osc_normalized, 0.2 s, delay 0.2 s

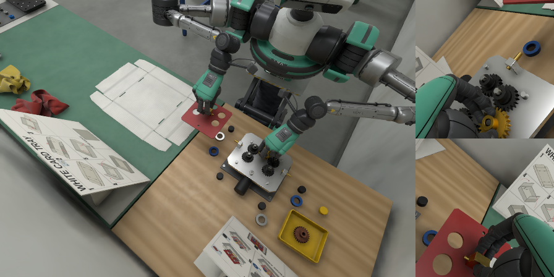R 444 -124 168, 0 0 -100, 100 -8 0, 9, tips 15 36 124, 24 60 125, 6 60 125, -10 43 56, -22 42 51. L 437 120 89, -1 0 -100, -92 40 1, 15, tips 15 -31 124, 25 -61 125, 5 -61 125, -10 -43 56, -22 -41 51. Base. Camera 842 97 766, -43 -24 -87, -53 85 3

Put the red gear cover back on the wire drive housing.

[0.000, 0.000, 0.000, 0.000, 0.000, 0.000, 1.00, 0.000, 0.000, 0.000, 0.000, 0.000, 0.000, 0.000, 0.000, 0.000, 0.000, 0.000, 0.000, 0.000, 0.000, 0.000, -0.003, -0.002, 0.066, 0.000, 0.000, 0.000, 0.44, -0.001, -0.009, 0.006, 0.000, 0.002, 0.006, 0.006, 0.000, 0.006, 0.000, 0.008, 0.027, 0.002, 0.011, 0.030, 0.000, 0.000, 0.000]
